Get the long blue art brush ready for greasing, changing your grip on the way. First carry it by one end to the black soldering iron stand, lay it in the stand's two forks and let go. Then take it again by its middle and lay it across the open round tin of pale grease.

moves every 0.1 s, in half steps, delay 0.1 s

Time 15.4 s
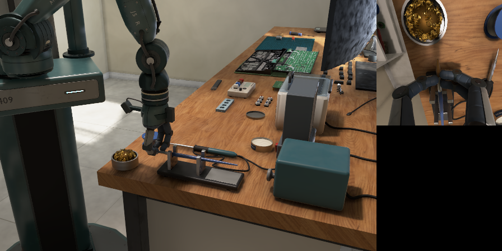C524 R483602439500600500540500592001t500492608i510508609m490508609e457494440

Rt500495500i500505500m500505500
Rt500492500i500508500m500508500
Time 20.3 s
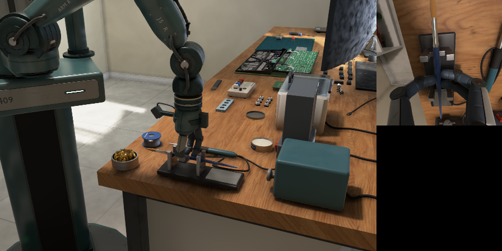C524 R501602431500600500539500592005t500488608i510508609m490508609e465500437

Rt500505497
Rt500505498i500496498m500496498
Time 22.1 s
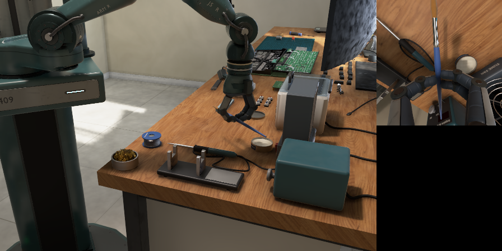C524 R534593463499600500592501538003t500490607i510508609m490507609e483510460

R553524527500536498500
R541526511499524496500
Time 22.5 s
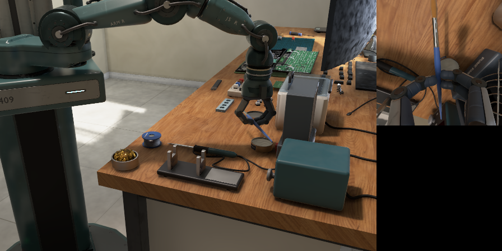C524 R544598467499600500598501519003t500490607i510508609m490507609e489524465

R506504501
hold
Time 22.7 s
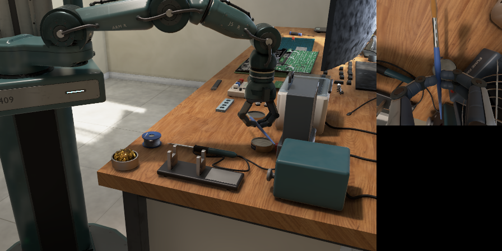C524 R546599467499600500598501519003t500490607i510508609m490507609e490525465

hold
hold
hold
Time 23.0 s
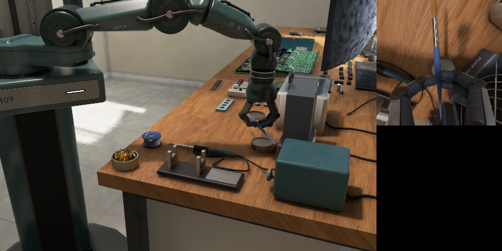C524 R546599467499600500598501519003t500490607i510508609m490507609e490526466

hold
R494498499
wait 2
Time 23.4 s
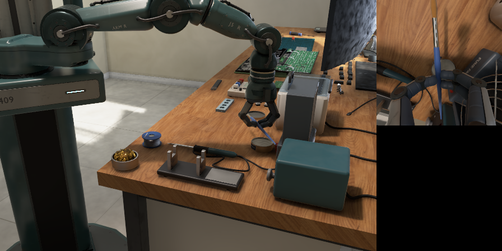C524 R546599467499600500598501519003t500490607i510508609m490507609e490526465

hold
R498506498
R499516496
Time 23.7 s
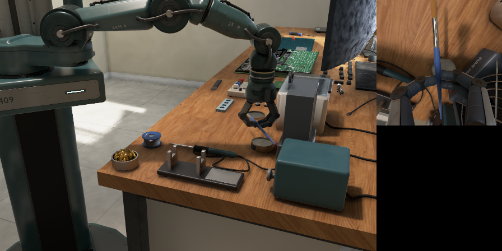C524 R545599467499600500598501519003t500490607i510508609m490507609e490526465

R503524495
R505530495
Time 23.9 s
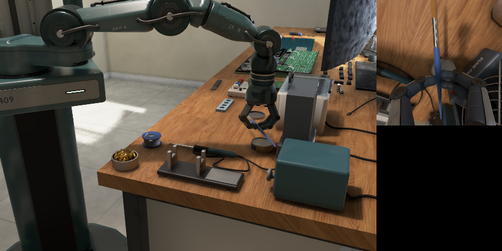C524 R546602466499600500598501519003t500490607i510508609m490507609e491530465

R501528496
R498522498
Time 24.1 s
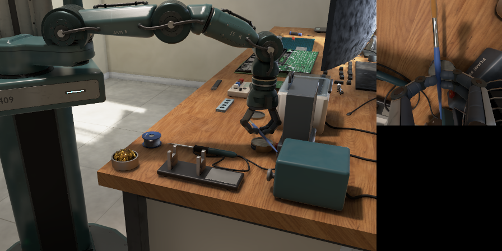C524 R547604466499600500598501519003t500490607i510508609m490507609e491533466

R496514499500500498500
R496508499
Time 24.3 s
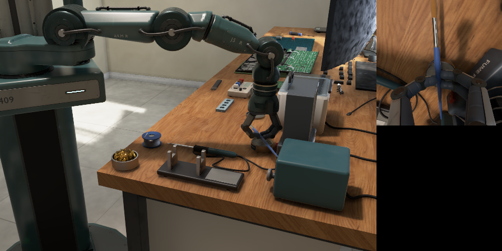C524 R547607466499600500598501519003t500490607i510508609m490507609e491536466

hold
hold
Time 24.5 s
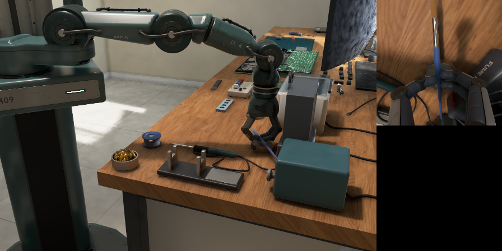C524 R548608465500600500598500519003t500490607i510508609m490507609e491537466

hold
hold
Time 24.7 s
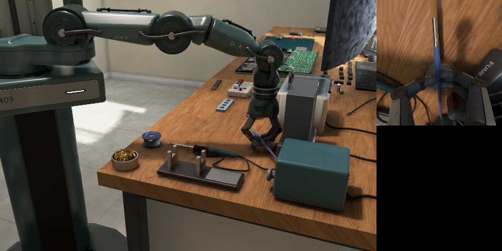C524 R548609465500600500598500519003t500490607i510508609m490507609e491538466

hold
R492496502
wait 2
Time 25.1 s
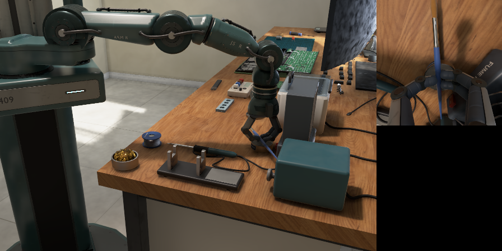C524 R548608466500600500598500519003t500490607i510508609m490507609e491537466

hold
Rt500503499
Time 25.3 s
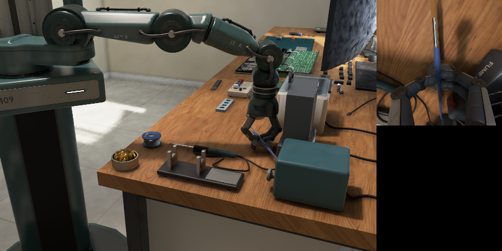C524 R548608466500600500598500519003t500490607i510508609m490507609e491537466

Rt500501500i500499500m500499500
Rt500499500i500501500m500501500
